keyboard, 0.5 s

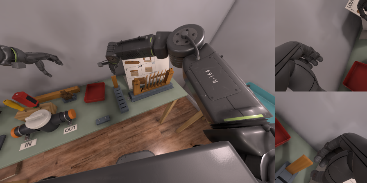R -159 402 478, 2 100 -3, -44 3 90, 14, tips 13 26 104, 20 53 106, 5 52 105, -9 34 55, -18 33 50. L -409 292 368, 5 98 17, -25 18 -95, 66, tips 12 0 104, 18 -78 106, 3 -79 105, -11 -79 102, -23 -80 90. Base. Head -10 52. Camera 1433, 0 79 61, 100 0 0

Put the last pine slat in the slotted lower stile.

R> a11 f43 w17 e1 L> x1
